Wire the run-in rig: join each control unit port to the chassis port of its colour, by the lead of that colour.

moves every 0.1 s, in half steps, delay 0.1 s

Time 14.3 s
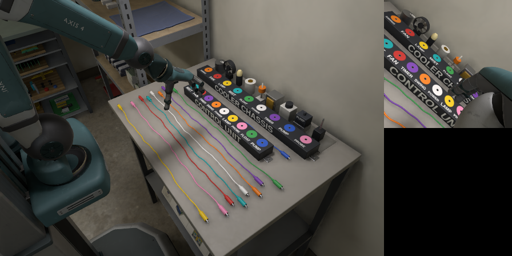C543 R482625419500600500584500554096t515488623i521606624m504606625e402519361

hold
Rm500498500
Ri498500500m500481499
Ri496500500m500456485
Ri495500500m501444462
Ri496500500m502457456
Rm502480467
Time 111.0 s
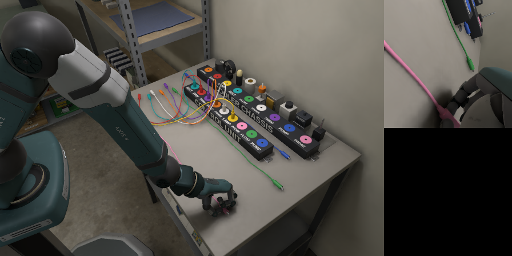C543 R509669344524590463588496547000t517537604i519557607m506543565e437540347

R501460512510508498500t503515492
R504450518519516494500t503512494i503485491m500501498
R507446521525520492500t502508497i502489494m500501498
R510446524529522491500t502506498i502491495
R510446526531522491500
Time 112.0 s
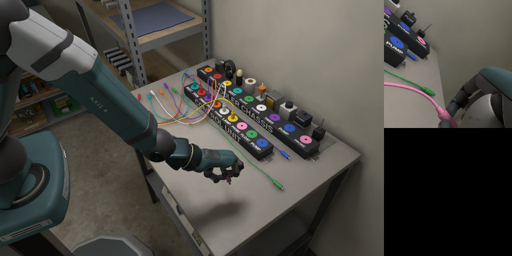C543 R513646358529596497595472511001t518535606i518557608m506545562e423530350

R515478548535516492500t501510495i502489493m500500501
R516484552535514492500t502512494i503487492
R519488555538514494500t502514492i503485490
R519494559538512494500t502512494i503487492
R518496564538510494500t501514493i503486490
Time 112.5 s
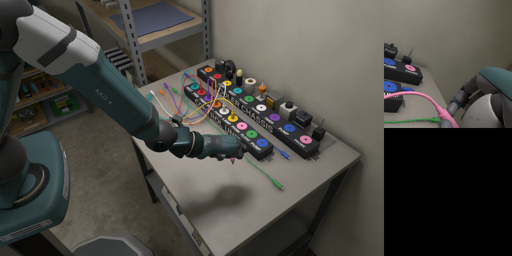C543 R518641372536590523593466487000t518535606i519556608m506545563e423530353

R518500564538510496500t502516491i504484488
R518500564540510497500t502518490i504482487
R518500562540508497500t502519489i504481486
R518500562538508497500
R520500561538508497500t502517490i504483487
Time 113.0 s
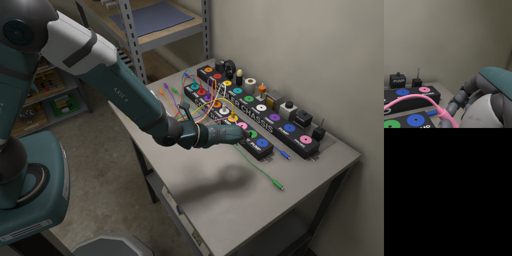C543 R523640389542576549590471468000t518536605i519556608m506545563e429535358

R520502561539506499500t502513493i503485490
R520500561539506501500i503486490
R518500562541506501500t501510495i503488492m500500499
R518502562541506501500t501507497i502491494
R518510564540504503500i502490493
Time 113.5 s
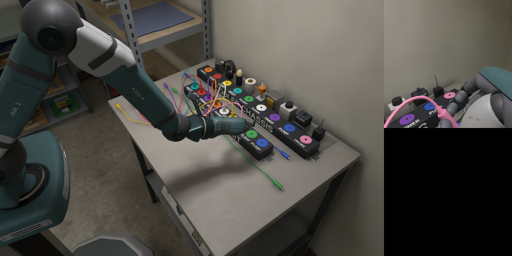C543 R528639405545555570588485455000t518536605i518556608m506545562e435541365

R521520567538502504500i502491494
R520532563533502503500m500500501
R516542554527500502500t500509496i502490494
R510534537517500502500
R504518518t500507497i502491494
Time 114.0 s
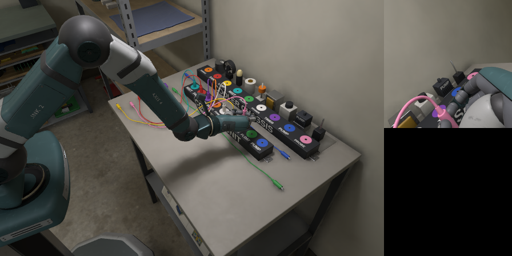C543 R533646421545534583588502452001t518535606i519556607m506545562e443552374

R500504502502500500500
hold
hold
hold
hold
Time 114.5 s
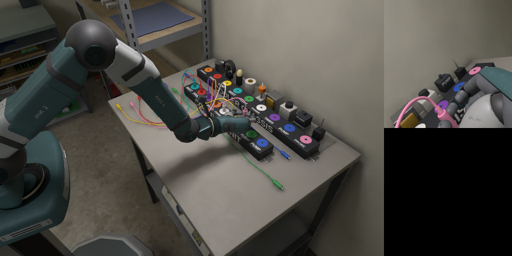C543 R533647422545532583588503452001t518535606i519556607m506545563e445555375

hold
R502512502
R505522503
R504528501
R502524500
R500516498
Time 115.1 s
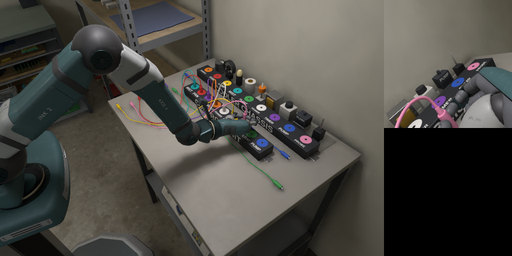C543 R534651423545533583588503452001t518535606i519556607m506545563e447558376

R498512498
R496506499
R493502497
R491500498
R493502497
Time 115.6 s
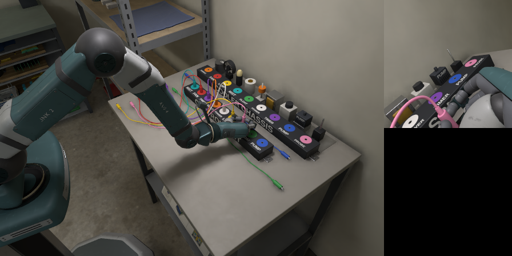C543 R533654422545533583588503452001t518535606i519556607m506545563e448560376

R497502497
R499504494
R495504497
R491506498
R494506499t501509496i502490493
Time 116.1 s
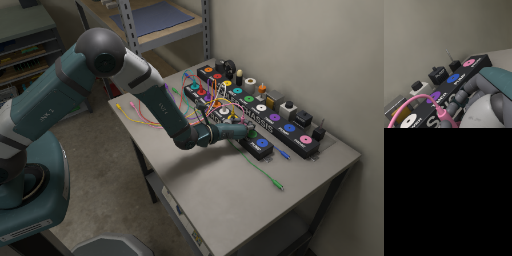C543 R532654422545532583588503452001t518535606i519557608m506545563e448560376

Rt501511495i502488491
Rt501513494i503486490
Rt502515493i503484489
Rt502517491i501483487
Rt503518490i503481486
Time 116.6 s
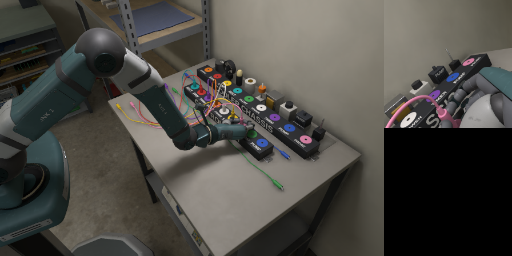C543 R531654422545532583588503452000t517536605i519557608m506545563e448560376

Ri504481485
hold
hold
hold
hold
R496506499
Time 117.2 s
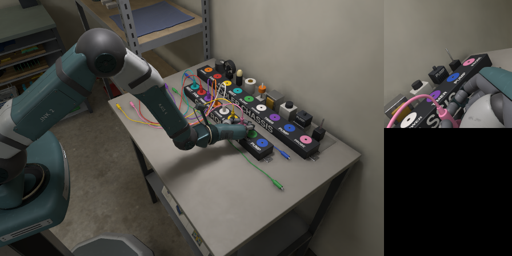C543 R532654422545532583588503452000t517536605i519557608m506545563e448560376

R496510499
R496512499
R496514499
R496516499
R496518499
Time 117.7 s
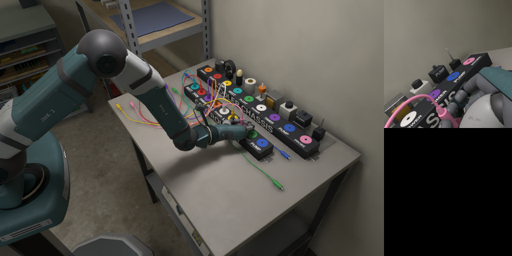C543 R532655422545532584588502452000t518536605i519557608m506545563e448561377

R496520499
R496522499
hold
hold
hold
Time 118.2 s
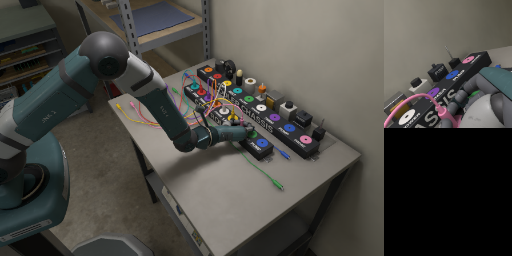C543 R532657422545532583588502452000t518536605i519557608m506545563e449562377

R498508498t501513494i503485489
R500502498t500504498i501494497
R500500498t500499500i500501500
Rt500496501i499503500
Rt500495501i499505500
Rt500493501i499508500m500498504
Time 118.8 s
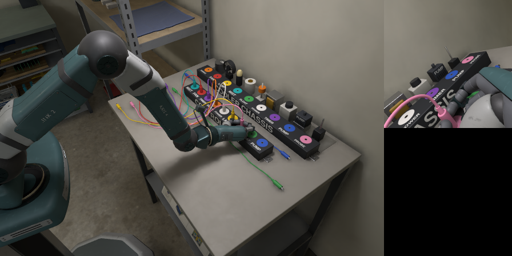C543 R531656422545533583588503452003t518535605i519559608m506545563e449561377

Rt500496501m500499505
R500500498t500498500i500503500m500499510
R493488485500502500500m500500508
R485472471500504500500m500500507
R482448457494504499500m500501507
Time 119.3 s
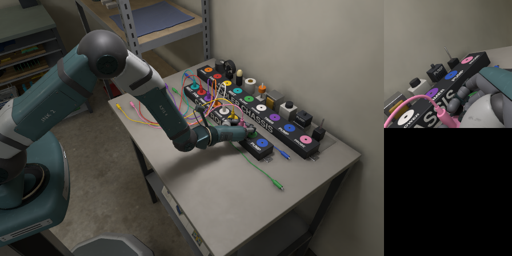C543 R531656421545533583587503452011t518529606i518566608m506543571e448560376

R487434454483502498500m500500502
R497440460473498498500
R507458466467496497500m500500498
R514472470463494498500
R516478470463492498500
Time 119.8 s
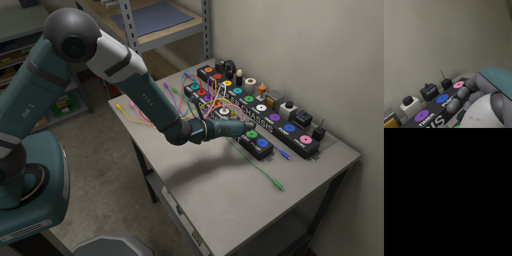C543 R529643410546546576587493451011t518529606i518565608m506543575e440546369

R514480470463492500500
R514482470463492500500
R516484470463490500500
R516488470463490500500
R516490470463488500500
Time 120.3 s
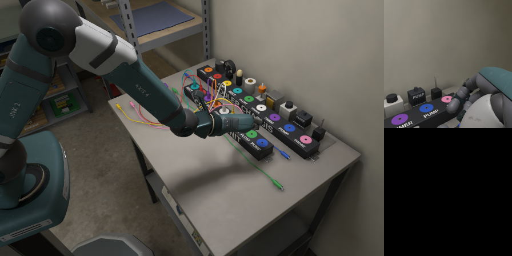C543 R533639402542569560590477463011t518529606i518565608m506544575e435540364

R516490470463488500500
R516492470464488502500
R516494470466486502500
R514496470466486502500
R516496470466484502500
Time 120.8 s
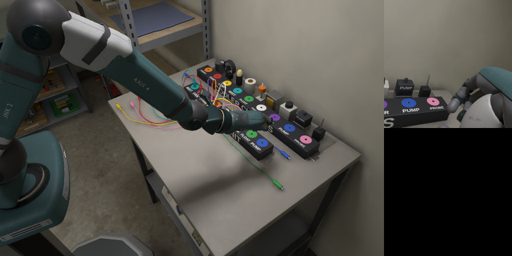C543 R536637393535585539593469483011t518529606i518565608m506544575e433538360

R516498470466484504500
R516498470466484504500
R516500470466482504500
R516502470466482504500
R515504468468482505500
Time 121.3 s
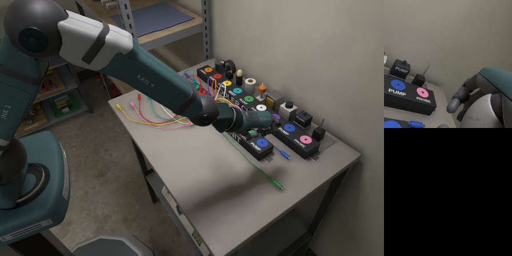C543 R540637385529594515595470506011t518529606i518565608m506544575e433538358

R515508468468482505500
R517512465468480505500
R517518465468480505500
R516526464469480507500
R518536461469480507500
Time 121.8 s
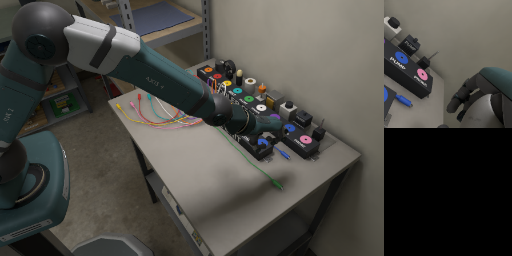C543 R544640375524597492593479530011t518529606i518565608m506544575e437540357

R521552456471480507500
R521568456473482506500
R516566462479486505500
R512552473486490503500
R505528485492494502500
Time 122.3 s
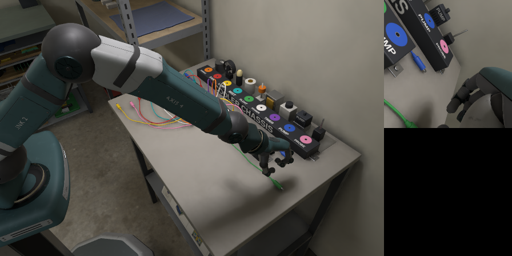C543 R549654364522594472587495549011t518529606i518565608m506544575e446549355

R503510493
hold
hold
R499518504
R499536506
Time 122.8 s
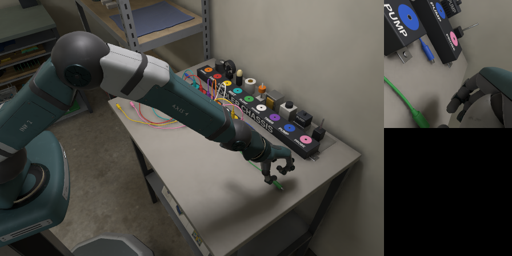C543 R550657362522593469586497551011t518529606i518565608m506544575e448552354

R499548506
R501546504
R498538502
R500526502500500498500
R500512502
